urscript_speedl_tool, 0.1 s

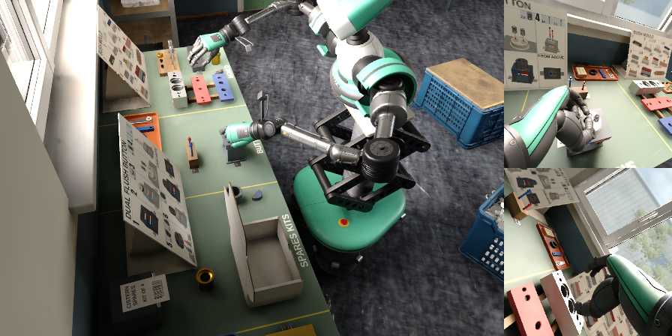R -206 878 1481, -61 79 -6, -56 -48 -68, 61, tips 15 9 124, 24 85 126, 6 84 125, -10 40 66, -21 39 59. L -63 938 1134, -19 67 72, 96 -2 26, 1, tips 18 -34 106, 19 -56 108, 7 -44 67, -10 -42 60, -22 -40 55. Base. Camera 1047, 0 70 71, 100 0 0

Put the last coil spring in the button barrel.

speedl(in_tool([0.000, 0.000, 0.000, 0.00, 0.00, 0.00]), a=5) # right
rq_move(95) # right
set_thumb([0.000, 0.000, 0.000]) # right
set_index([0.000, 0.000, 0.000]) # right
set_middle([0.000, 0.000, 0.000]) # right
set_ring([0.000, 0.000, 0.000]) # right
set_little([0.000, 0.000, 0.000]) # right
speedl(in_tool([-0.012, -0.001, 0.010, 0.00, 0.00, 0.00]), a=5) # left
rq_move(255) # left
set_thumb([0.000, 0.000, 0.000]) # left
set_index([0.000, 0.000, 0.000]) # left
set_middle([0.000, 0.000, 0.000]) # left
set_ring([0.000, 0.000, 0.000]) # left
set_little([0.000, 0.000, 0.000]) # left
set_base([0.000, 0.000, 0.00])
